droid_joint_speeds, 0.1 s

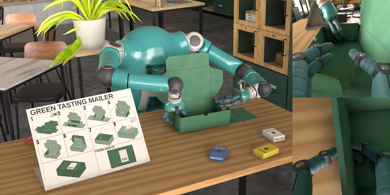R joints 104 53 -77 91 113 -87 -21, 458 -93 805, -40 15 -90, 20 98 8, 22, tips 0 -13 142, 12 24 146, -12 27 146. L joints 55 55 -22 85 139 -76 0, 499 134 869, -15 -98 -14, -98 17 -10, 28, tips 0 23 145, 12 -22 147, -12 -23 147. Torso joints 375. Base. Camera 2121 -964 1608, -86 38 -34, 42 90 -5

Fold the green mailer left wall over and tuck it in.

[-0.01, 0.03, 0.00, 0.02, 0.00, 0.00, -0.01, 0.95, 0.000, 0.010, 0.006, 0.000, 0.000, 0.000, 0.000, 0.000, 0.000, 0.00, 0.00, 0.00, 0.00, 0.00, 0.00, 0.00, 0.78, 0.000, 0.000, 0.000, 0.000, 0.000, 0.000, 0.000, 0.000, 0.000, 0.000, 0.000, 0.000, 0.00]
